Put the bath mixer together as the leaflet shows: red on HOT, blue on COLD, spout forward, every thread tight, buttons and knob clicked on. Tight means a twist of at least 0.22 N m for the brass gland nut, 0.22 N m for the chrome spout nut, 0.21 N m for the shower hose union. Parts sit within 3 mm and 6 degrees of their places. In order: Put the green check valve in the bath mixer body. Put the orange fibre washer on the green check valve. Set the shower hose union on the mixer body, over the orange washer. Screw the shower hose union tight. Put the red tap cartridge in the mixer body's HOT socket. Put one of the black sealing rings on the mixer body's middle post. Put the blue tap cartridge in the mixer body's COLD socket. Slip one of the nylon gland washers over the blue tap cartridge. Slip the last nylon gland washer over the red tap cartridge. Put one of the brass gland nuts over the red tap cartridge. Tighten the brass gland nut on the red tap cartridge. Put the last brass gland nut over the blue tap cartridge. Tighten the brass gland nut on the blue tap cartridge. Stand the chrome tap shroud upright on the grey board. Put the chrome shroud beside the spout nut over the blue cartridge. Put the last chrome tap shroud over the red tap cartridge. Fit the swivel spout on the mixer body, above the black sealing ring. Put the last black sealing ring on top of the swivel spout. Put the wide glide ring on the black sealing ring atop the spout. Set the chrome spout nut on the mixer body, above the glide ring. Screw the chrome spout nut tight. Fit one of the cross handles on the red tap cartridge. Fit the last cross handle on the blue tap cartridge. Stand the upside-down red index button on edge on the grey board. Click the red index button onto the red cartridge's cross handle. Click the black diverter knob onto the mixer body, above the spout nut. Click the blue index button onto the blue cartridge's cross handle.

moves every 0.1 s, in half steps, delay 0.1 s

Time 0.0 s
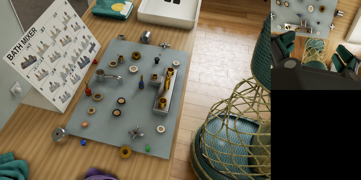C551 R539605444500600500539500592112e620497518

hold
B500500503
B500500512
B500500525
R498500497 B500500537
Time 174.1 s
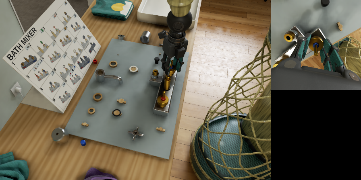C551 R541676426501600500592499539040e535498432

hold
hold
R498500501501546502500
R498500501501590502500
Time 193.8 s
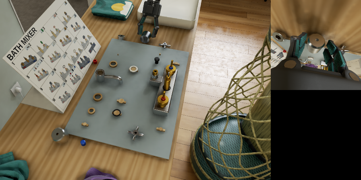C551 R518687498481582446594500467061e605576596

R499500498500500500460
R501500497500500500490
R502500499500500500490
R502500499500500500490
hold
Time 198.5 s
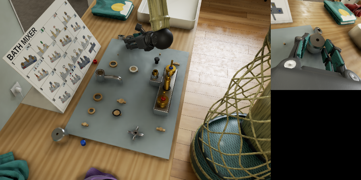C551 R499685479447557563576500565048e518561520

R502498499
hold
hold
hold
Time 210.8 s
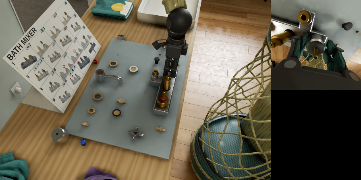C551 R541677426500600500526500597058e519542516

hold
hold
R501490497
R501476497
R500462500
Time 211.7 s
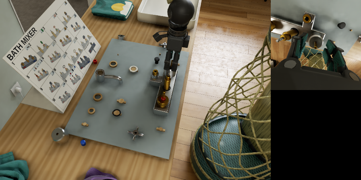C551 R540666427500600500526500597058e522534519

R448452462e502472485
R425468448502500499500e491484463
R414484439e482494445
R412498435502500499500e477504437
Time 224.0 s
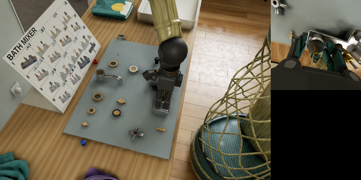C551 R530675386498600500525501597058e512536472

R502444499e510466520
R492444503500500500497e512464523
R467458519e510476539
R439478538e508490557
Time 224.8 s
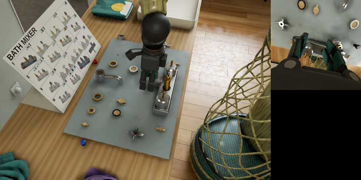C551 R513662396497600500525501597055e516528489

R408520556e502524544
R409522558502500503500e502524541
R409520558500498504500e503524538
R409520558e503524534
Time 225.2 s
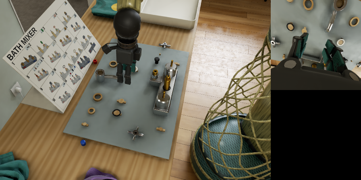C551 R492666408496600501525500597055e516534499

R412520556e501526528
R417522552502500503500e499528522
R433522540
R453522527
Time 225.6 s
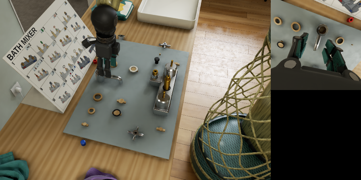C551 R472671421495600501524500597055e516540506

R477510512
R497502502
hold
hold
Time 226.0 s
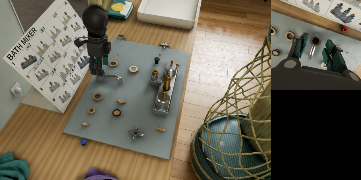C551 R466674425495600501524500597055e516543507

R499514498499502503500
R497530499
R498540501501502502500e493524488
R497540499e493526488
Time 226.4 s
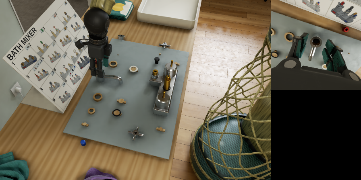C551 R466677424493600501525501597055e515544505

R499534498e494522490
R500522500e496514493
R500510500e498506497
Re499504498
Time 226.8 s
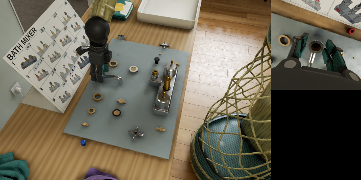C551 R465684425493600502526500597055e514549503

R502500499
R502500499500500500460
R500498500500500500460
R500498500500500500460
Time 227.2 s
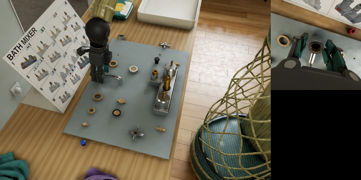C551 R465685425493600501526500597055e514549503

R502500499500500500460
R502500499500500500490
R502500499500500500490
R502500499500500500490
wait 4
R502486499
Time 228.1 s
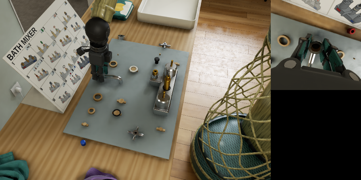C551 R465685425493600502526500597035e514549503

R502472499
R502456499
R503444498e510474520
R521438492
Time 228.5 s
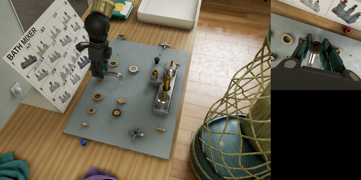C551 R466678425493600501526500597035e515545504

R539436487499500498500
R560434483
R573430480501500497500e518452517
R580436478500500496500e517458515
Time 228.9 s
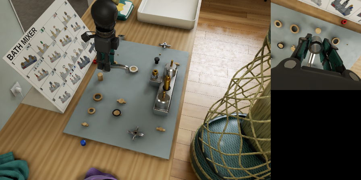C551 R475664422493600501525501597035e518536508

R587446476e516460511
R590460474500500496500e513466501
R596468472501500494500e508472495
R598472471500500493500e506474491
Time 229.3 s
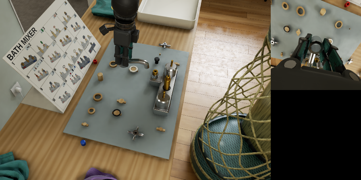C551 R494654417495600501526501597035e522526511

R598476471e505474490
R601480472500500496500e504478483
R601484472500500496500e501480478
R596494472500500496500e496486472
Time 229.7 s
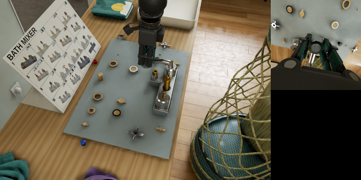C551 R516649411497600500526500597035e523520508

R592506473500500496500e492494465
R570516479500500496500
R545520486
R522514493
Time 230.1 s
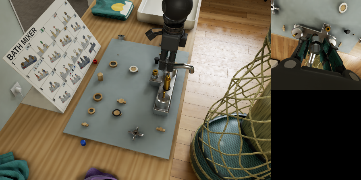C551 R533651406499600500526500597035e522518500

R506504498499500498500
hold
hold
R502510499
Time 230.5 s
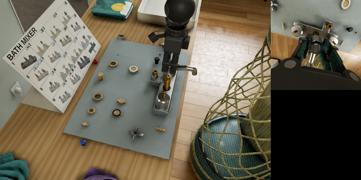C551 R535652406500600500526500597035e521519499

R502522499500502500500
R502528499e489522493
R503528501
R503528501
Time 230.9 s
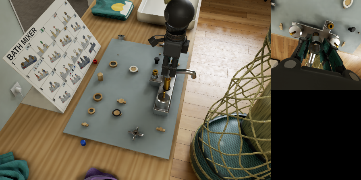C551 R535657406500600500527500596035e519522497

R502526499
R499514498
R500502500
hold
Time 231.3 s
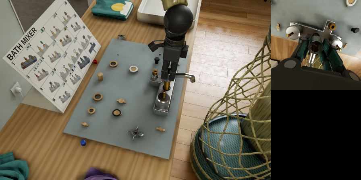C551 R535662406500600500527500596035e517525495

hold
hold
R501504497
R502508499
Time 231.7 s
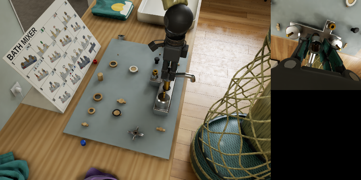C551 R535662406500600500527500596035e518525495

R502510499
R500510500
R500510500
R502510499
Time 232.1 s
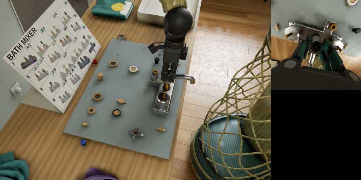C551 R535664406500600500527500596035e517527494

R502510499
R502508499e497512502
R500508500
R500510500
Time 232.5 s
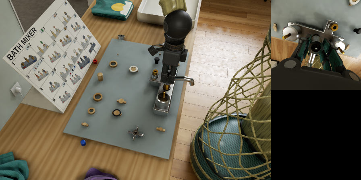C551 R535667406500600500527500596035e516529493

R502510499
R502510499
R502510499
R502508499
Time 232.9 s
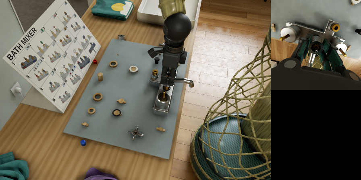C551 R535669406500600500527500596035e515530493

R500508500
R500510500
R502510499
R502508499
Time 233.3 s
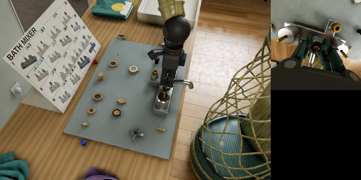C551 R535672406500600500527500596035e515532492

R502508499
R502510499
R502510499
R502510499
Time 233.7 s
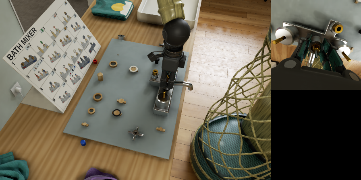C551 R535674406500600500527500596035e514533491

R502510499
R502508499e498512504
R502508499
R500498500
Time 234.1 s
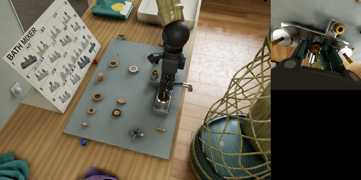C551 R535676406500600500527500596035e514535490

hold
hold
R502498499
hold
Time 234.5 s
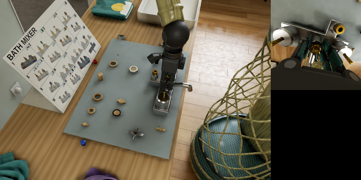C551 R535676406500600500527500596035e514535491

hold
hold
R502500499500500500513
hold
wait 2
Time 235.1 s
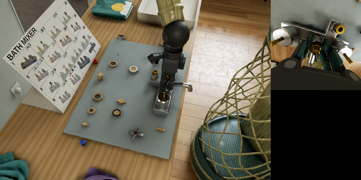C551 R535676406500600500527500596035e514535490

R500498500
R500498500
hold
hold
R500488500
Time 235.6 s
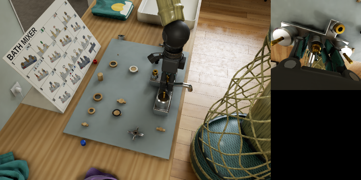C551 R535675406500600500527500596048e514535491

R500474500
R501458497
R502446499
R500434500
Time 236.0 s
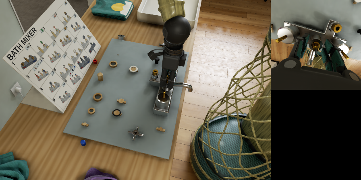C551 R535670406500600500527500596048e515531492

R496432498e519454523
R473444484e513470513
R446464470e504488495
R426494462e493508481
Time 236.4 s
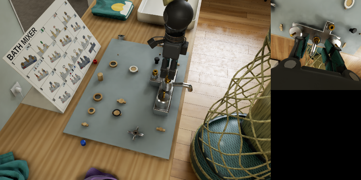C551 R533657405499600500527501596048e519522496

R421520458e484526467
R424538458500498500500e480538461
R425544460e479546459
R428548461e480548461
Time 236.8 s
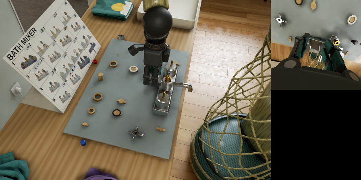C551 R516659396500600500526500597048e516526490

R426550462e482548460
R427552463e483548459
R429550462e484552460
R434552463e486554459
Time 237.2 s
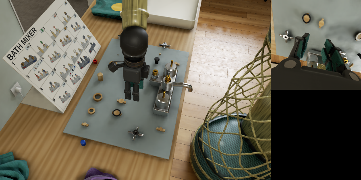C551 R500670388501600500526499597048e512537480

R439552467e489550460
R453544475e491546468
R470532483e495530482
R486516492
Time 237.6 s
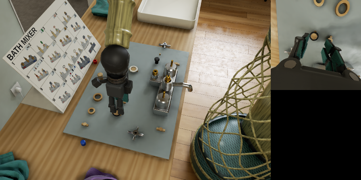C551 R487680380501600500526499597048e509549472

R496504498
hold
hold
R499514498
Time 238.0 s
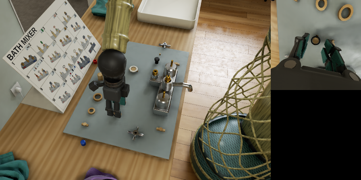C551 R485682379500600500526500597048e509550471

R499526498
R502528499
R500522500
hold
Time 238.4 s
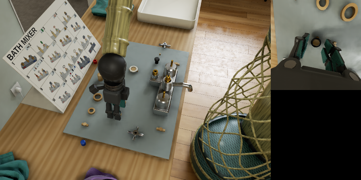C551 R485686379500600500526500597048e509553469

hold
R502500499500500500460
R502500499500500500460
R500500500500500500460
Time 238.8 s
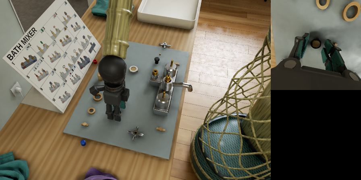C551 R485688379500600500526500597046e509554469

R500498500500500500470
hold
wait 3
R500500500
hold
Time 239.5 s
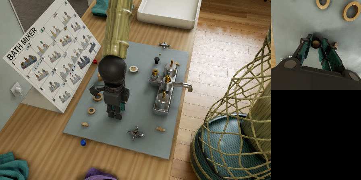C551 R485688379500600500526500597029e509554469

hold
R500490500
R503480501e501490513
R513468506
R527462513
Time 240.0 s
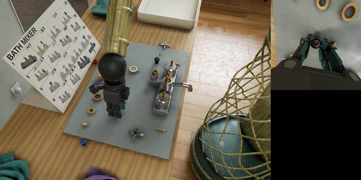C551 R486685379500600500526500597029e509553470

R544448522
R560436531e512442545
R570432536e514442552
R575438540e517442549
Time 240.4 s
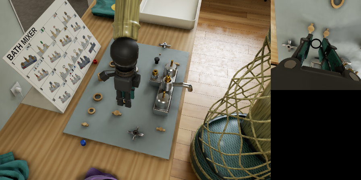C551 R496673385499600500526501597029e511542476

R578444541e519444545
R580448540e521448544
R583450542e521452544
R584454544e521456541
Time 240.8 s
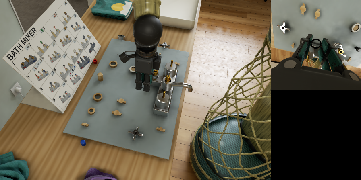C551 R513661394499600499526501597029e515529487

R584466544e519464538
R583482542e516476533
R565502532
R543516523
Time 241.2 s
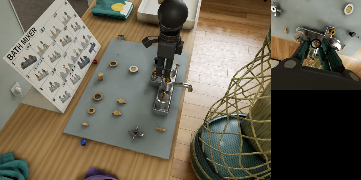C551 R531655404499600499526501597029e519521495

R521512510
R507504503
hold
hold
